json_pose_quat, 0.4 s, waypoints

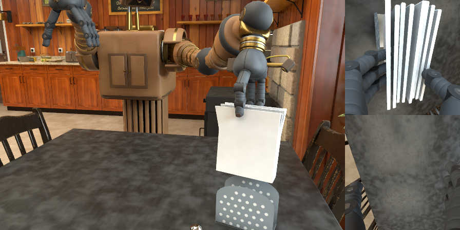R 666 20 431, 0 0 -100, 0 100 0, 126, tips 0 -75 145, 23 74 147, 0 74 147, -23 74 147. L 773 509 267, 38 -8 -92, 87 -30 39, 45, tips 0 36 144, 23 -27 146, 0 -27 146, -23 -27 146. Camera 1413 472 418, -95 -19 -24, -20 98 0
{"right": {"position": [0.666, 0.020, 0.431], "rotation": [0.000, 0.000, -1.000, 0.000], "gripper": 0.126, "thumb": [0.000, -0.075, 0.145], "index": [0.023, 0.074, 0.147], "middle": [0.000, 0.074, 0.147], "ring": [-0.023, 0.074, 0.147]}, "left": {"position": [0.773, 0.509, 0.267], "rotation": [0.149, 0.796, 0.571, 0.133], "gripper": 0.045, "thumb": [0.000, 0.036, 0.144], "index": [0.023, -0.027, 0.146], "middle": [0.000, -0.027, 0.146], "ring": [-0.023, -0.027, 0.146]}}

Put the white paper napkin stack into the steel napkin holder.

{"left": {"position": [0.777, 0.508, 0.207], "rotation": [0.139, 0.798, 0.572, 0.130], "gripper": 0.030, "thumb": [0.000, 0.031, 0.144], "index": [0.023, -0.023, 0.146], "middle": [0.000, -0.023, 0.146], "ring": [-0.023, -0.023, 0.146]}}
